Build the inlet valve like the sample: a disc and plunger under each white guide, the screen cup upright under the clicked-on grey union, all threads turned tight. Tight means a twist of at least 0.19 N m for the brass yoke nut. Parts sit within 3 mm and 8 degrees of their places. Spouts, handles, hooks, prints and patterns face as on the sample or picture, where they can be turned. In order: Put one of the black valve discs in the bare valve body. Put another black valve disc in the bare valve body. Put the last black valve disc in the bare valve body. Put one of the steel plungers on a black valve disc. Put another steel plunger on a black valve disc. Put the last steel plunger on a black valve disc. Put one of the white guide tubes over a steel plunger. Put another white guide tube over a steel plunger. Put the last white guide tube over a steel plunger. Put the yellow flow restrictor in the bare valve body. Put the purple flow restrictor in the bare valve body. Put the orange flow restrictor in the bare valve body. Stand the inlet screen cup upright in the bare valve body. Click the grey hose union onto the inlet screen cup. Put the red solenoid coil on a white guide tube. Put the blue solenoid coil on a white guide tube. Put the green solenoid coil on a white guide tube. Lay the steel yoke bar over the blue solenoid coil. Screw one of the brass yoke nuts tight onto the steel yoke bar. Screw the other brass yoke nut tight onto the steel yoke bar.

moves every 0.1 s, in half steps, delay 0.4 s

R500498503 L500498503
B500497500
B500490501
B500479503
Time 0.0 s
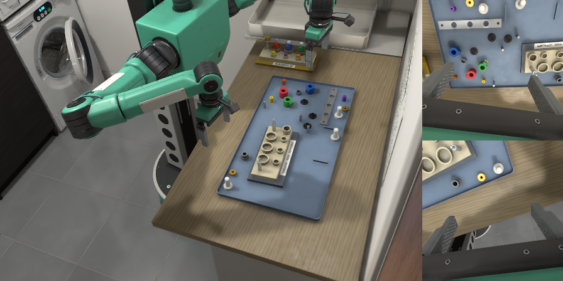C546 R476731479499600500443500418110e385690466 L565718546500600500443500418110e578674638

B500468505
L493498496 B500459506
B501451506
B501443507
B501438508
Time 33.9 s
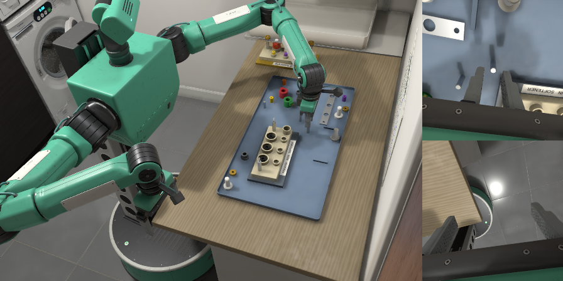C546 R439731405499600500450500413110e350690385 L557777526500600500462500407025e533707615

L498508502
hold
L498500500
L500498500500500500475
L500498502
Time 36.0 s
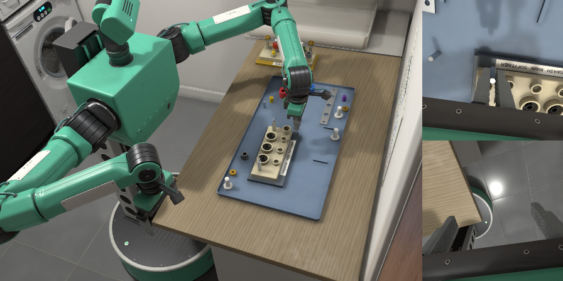C546 R439731405499600500450500413110e350690385 L543768513500600500462500407008e534702606

L429498443
L443506455
L464512474
L480514488
L492510498
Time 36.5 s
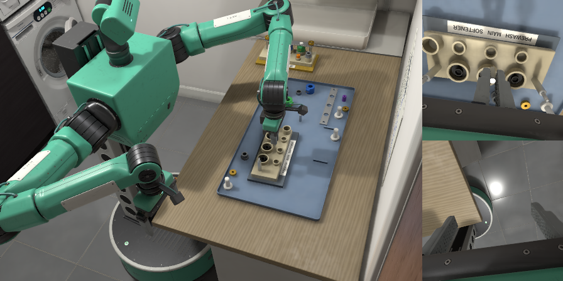C546 R439731405499600500450500413110e350690385 L521766495501600501462501407008e536698586

L498506500
L500502502
hold
hold
hold
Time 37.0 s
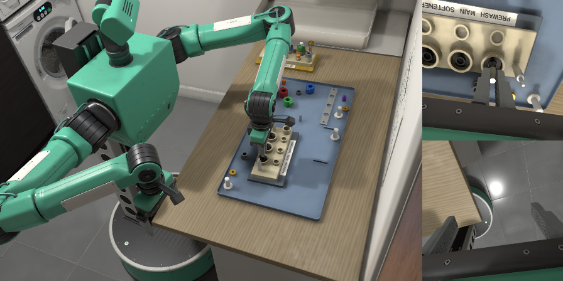C546 R439731405499600500450500413110e350690385 L512768488500600500462500407008e535699577

L500506502
L500514502
L500518504
L498516504
L498512502500500500500
L500508502
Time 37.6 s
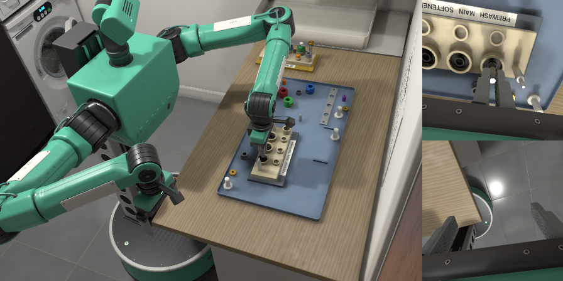C546 R439731405499600500450500413110e350690385 L512769487500600500462500407008e535700577

hold
hold
L500500502500500500510
L500500502500500500509
hold
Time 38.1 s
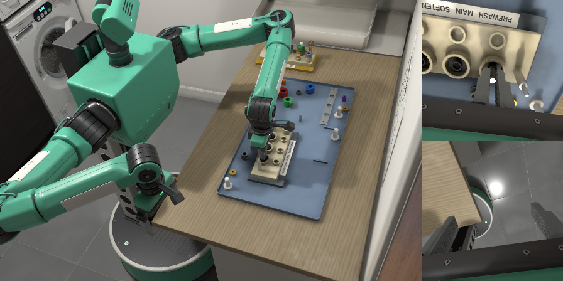C546 R439731405499600500450500413110e350690385 L512774487500600500462500407008e536702576

hold
L498496504
L498484504
L498468502
L500448502e496472504
L504438508e494466506
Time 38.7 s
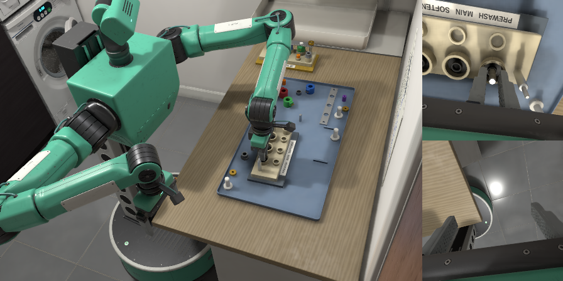C546 R439731405499600500450500413110e350690385 L512774487500600500462500407017e536702576

L516454526e498478528
L531478548500500500508e501494550
L549502571e503508572
L561516585e501516588
L565524591
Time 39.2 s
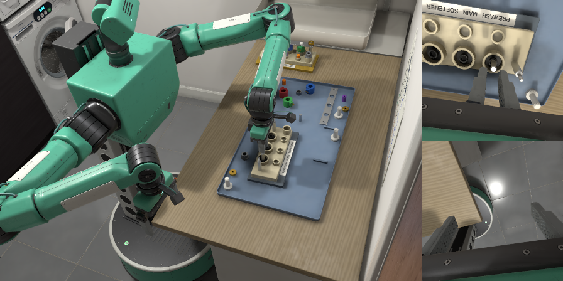C546 R439731405499600500450500413110e350690385 L513763488500600500462500407017e535697578

L567524593
L565522591
L565524591
L565524591500500500500e479516584
L565522591
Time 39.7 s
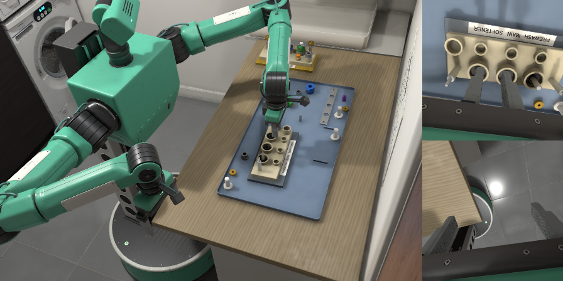C546 R439731405499600500450500413110e350690385 L528765508500600500462500407025e535698598

L559520583
L551520571
L537516548
L522512530
L508510514
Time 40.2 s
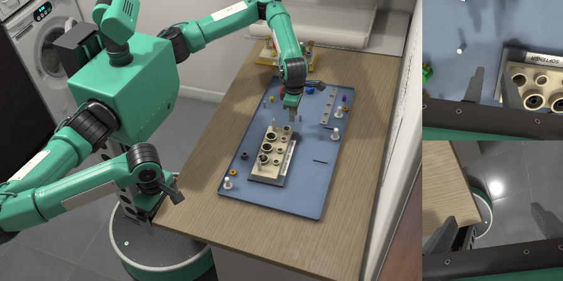C546 R439731405499600500450500413110e350690385 L545772532500600500462500407025e530704622

L502506506
hold
hold
hold
hold
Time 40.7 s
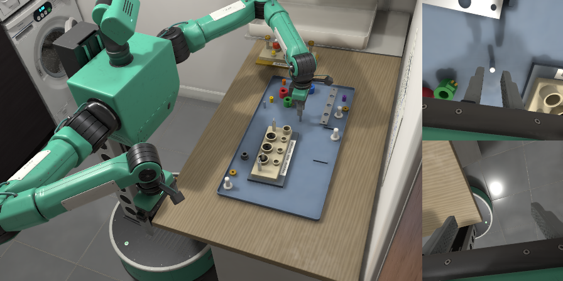C546 R439731405499600500450500414110e350690385 L553776542500600500462500407025e527708631

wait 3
L498510500
L498522500
L498528502
L498528502e504504492
L498520502
L498510500
hold
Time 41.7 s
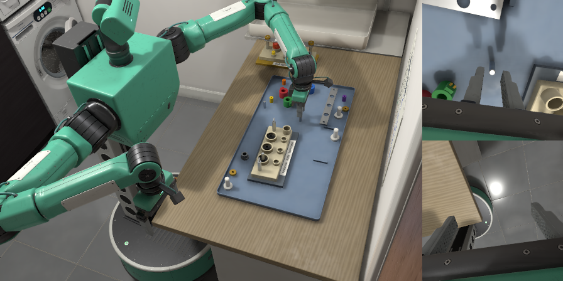C546 R439731405499600500450500413110e350690385 L553779542500600500462500407025e527709630

hold
L500498502500500500475
hold
hold
hold
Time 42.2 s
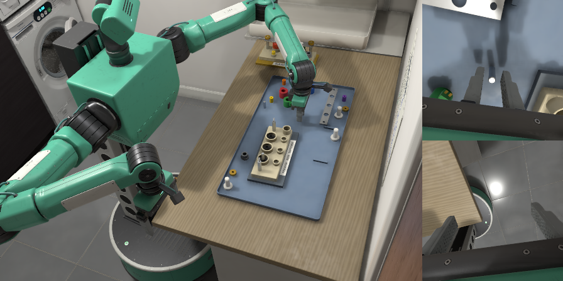C546 R439731405499600500450500413110e350690385 L552784542500600501462501407025e527710630

hold
hold
L498486500
L496470498
L488450492
L478436480
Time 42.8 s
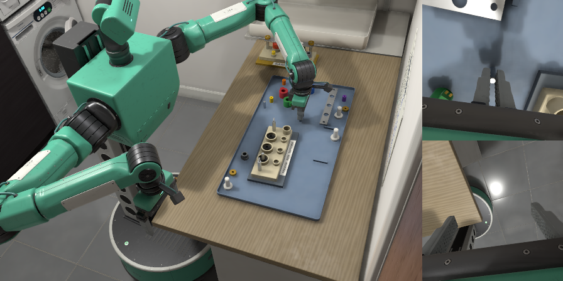C546 R439731405499600500450500413110e350690385 L553784542500600501462501407008e527710630

L464434462
L451444445
L441460433e519470446
L433474427
L431486425
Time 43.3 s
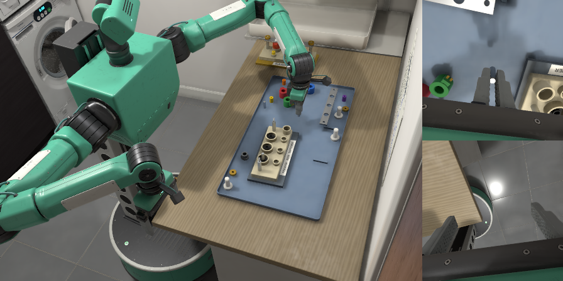C546 R439731405499600500450500413110e350690385 L550772539500600500462500407008e527707629

L429494423
L429498423
L431500425e513486412
L443506435
L455510447
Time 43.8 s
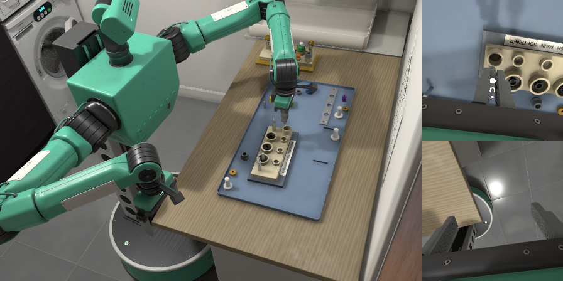C546 R439731405499600500450500413110e350690385 L533765519500600501462501407008e532700614

L470514470
L484516486
L492512496
L498506502
L498502502
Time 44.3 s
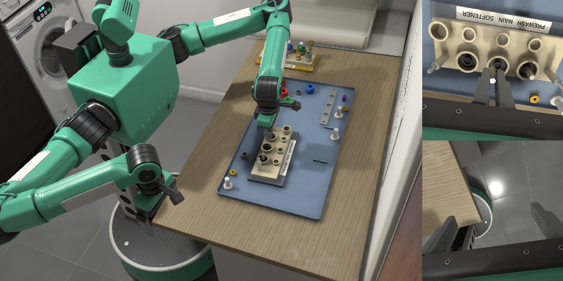C546 R439731405499600500450500413110e350690385 L518766502500600501462501407008e535698594

hold
hold
L500498504
hold
hold
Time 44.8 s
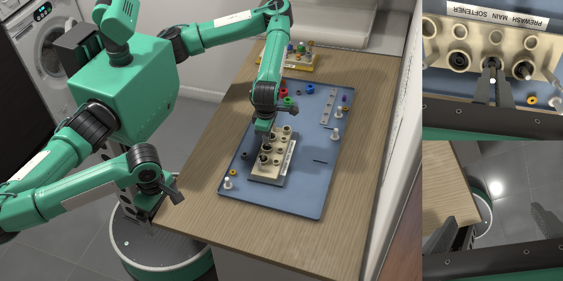C546 R439731405499600500450500413110e350690385 L517769500500600500462500407008e536700591

L500498504
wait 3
L500506504
L500514504
L500520502
L500518502
L500514502
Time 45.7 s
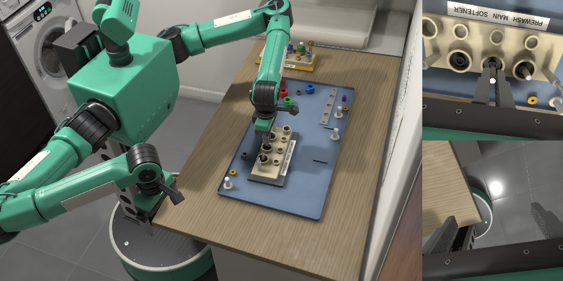C546 R439731405499600500450500413110e350690385 L517769501500600500462500407008e536700591

L498508502
hold
hold
L500500502498500500510
L500500502498500500509
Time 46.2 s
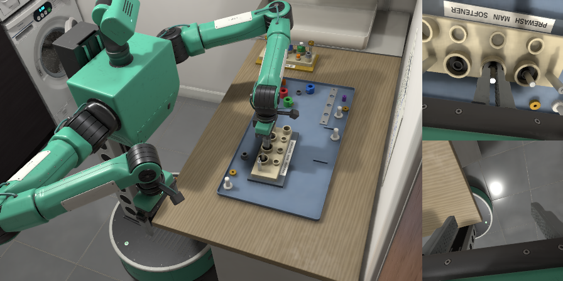C546 R439731405499600500450500413110e350690385 L517773501500600500462500407008e536702591

hold
hold
L498490504
L498476504
L500458502
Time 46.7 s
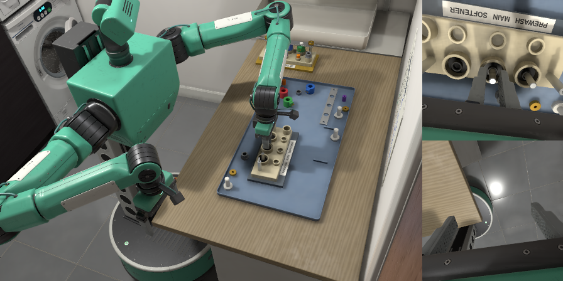C546 R439731405499600500450500413110e350690385 L517774501500600500462500407017e536702591

L500442504
L500442520e494470522
L499460548e491478546
L503480578502500500508e491496574
L505498602e485506596
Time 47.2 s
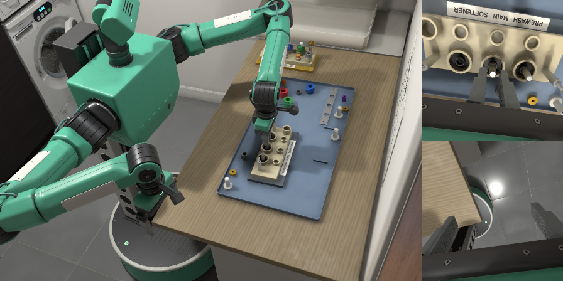C546 R439731405499600500450500413110e350690385 L517768501500600500462500407017e536700592

L507504614500500500500
L505508618
L505508618
L505508616
L505512614e443528609
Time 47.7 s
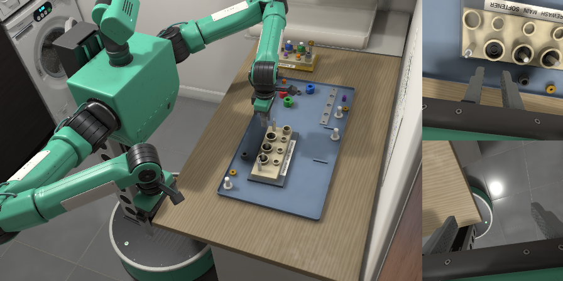C546 R439731405499600500450500413110e350690385 L518761519500600500462500407025e533696607

L505520614e433530609
L505532602e435536591
L505546584e443538571
L503548556e461526544
L500540528
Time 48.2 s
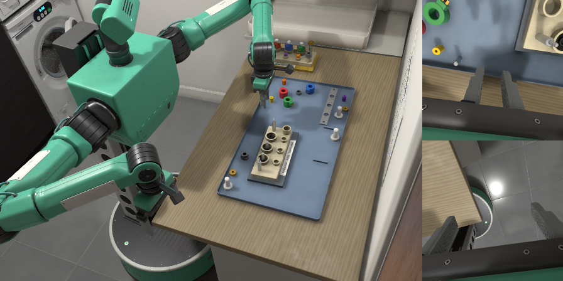C546 R439731405499600500450500413110e350690385 L520764550500600500462500407025e521704640

L498524510
L498512502
L500506502
hold
hold
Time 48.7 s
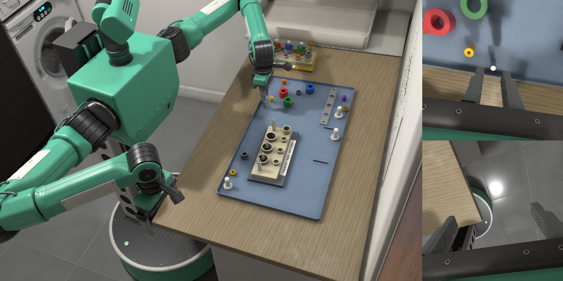C546 R439731405499600500450500414110e350690385 L521775566500600500462500407025e508712658

L498498500
hold
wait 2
L496498498
hold
hold
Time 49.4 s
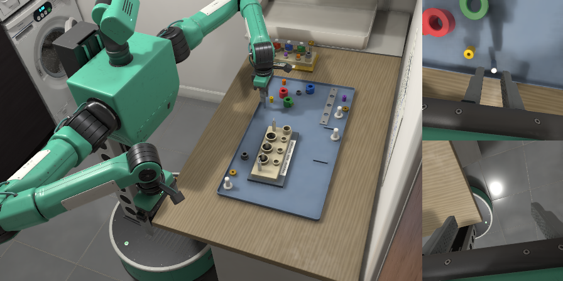C546 R439731405499600500450500413110e350690385 L521776566500600500462500407025e507712658

hold
L500510500
L502522500
L500528500
L500526500
L498520502
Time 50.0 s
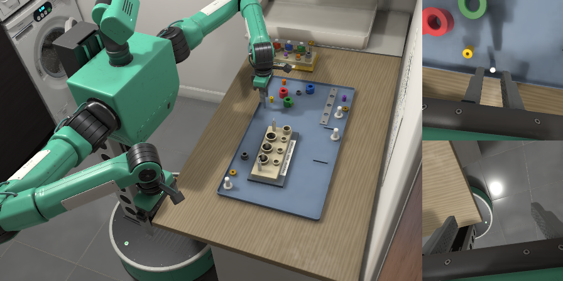C546 R439731405499600500450500413110e350690385 L520776565500600500462500407025e508712657

L498510502
hold
hold
L500498500500500500475
hold
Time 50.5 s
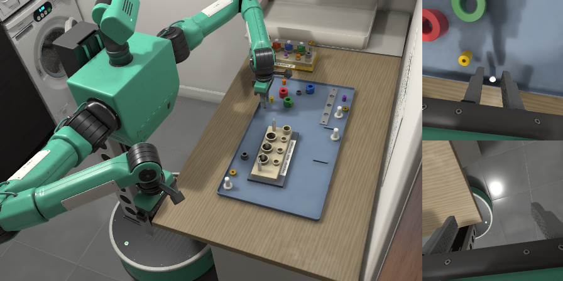C546 R439731405499600500450500413110e350690385 L521783565500600500462500407025e509713657

hold
hold
hold
hold
L498488500
